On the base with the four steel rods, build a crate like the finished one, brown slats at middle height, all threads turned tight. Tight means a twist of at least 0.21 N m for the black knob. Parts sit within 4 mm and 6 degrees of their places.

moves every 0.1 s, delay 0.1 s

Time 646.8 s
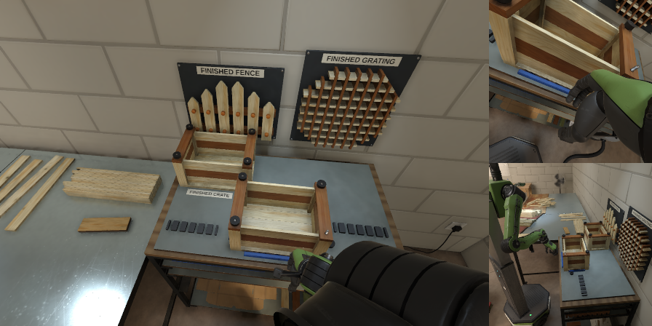C547 R536684306485597480525523594048t514516624i524578625m506579625r490541566e596616248 E465547

hold
R507505501500501499500
R516510502500502498500
R526516503500503497500
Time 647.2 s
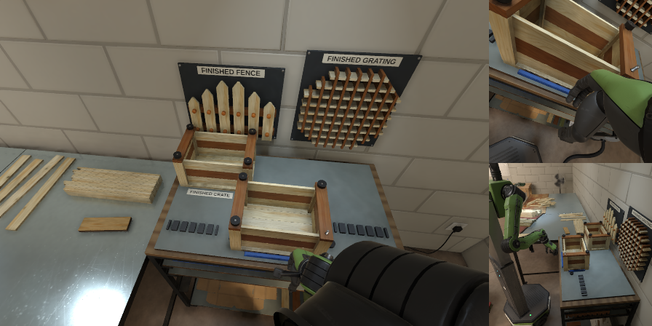C547 R538685306486597480526523594048t514516624i524578625m506579625r490541566e598614249 E465547

R534519503499503496500
R542521501499503496500
R547520499499502496500
R550517499499501496500
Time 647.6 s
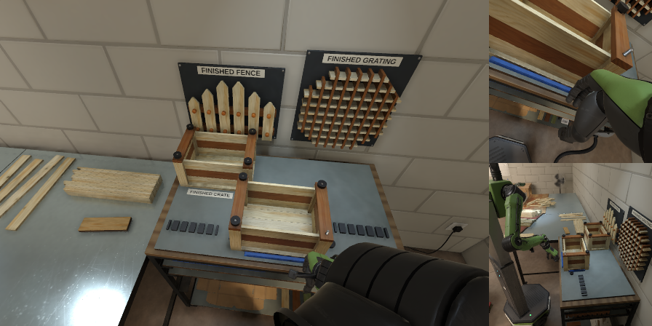C547 R553694306490597480531522592048t514516624i524578625m506579625r490541566e605605254 E465547

R550513502499499497500
R545507514501495499500
R538501528502492501500
R526494541504491502500
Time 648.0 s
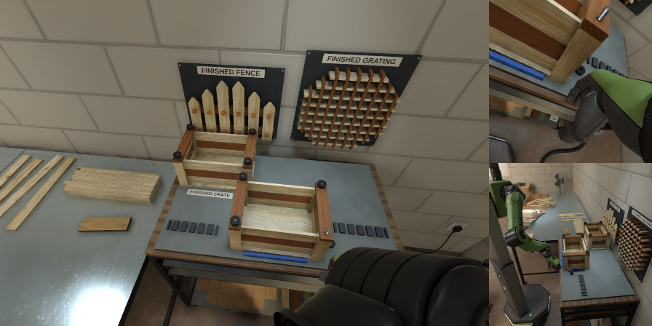C547 R574698310493598480528521594048t514516624i524578625m506579625r490541566e612591268 E465547

R514490549505491503500
R507489552506491503500
R504490551506491503500
R503498542508492504500
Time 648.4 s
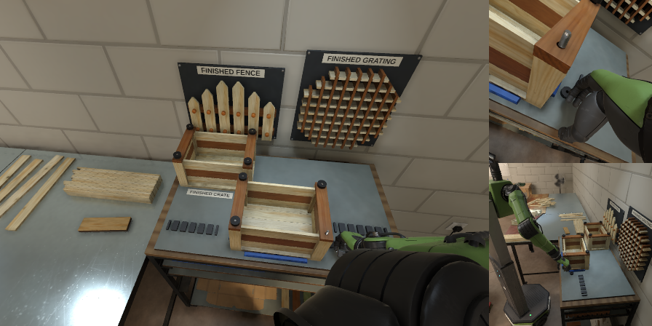C547 R580694330491599486514516598048t514516624i524578625m506579625r490541566e612583284 E465547

R504508532509494504500
R503514518508497502500
R500516506505499501500
R498514501503499501500
